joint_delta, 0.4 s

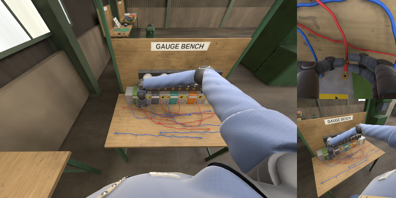R joints 77 23 -105 90 -64 -29 73, 812 -45 42, 29 -3 -96, 13 99 1, 5, tips 0 -14 158, 15 12 160, -15 14 160. Torso joints 918. Base. Camera 138 -16 883, 67 -9 -74, -14 -99 0

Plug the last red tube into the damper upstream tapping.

R502497501482502510481495t500502499i500499500m500496498 B500500500
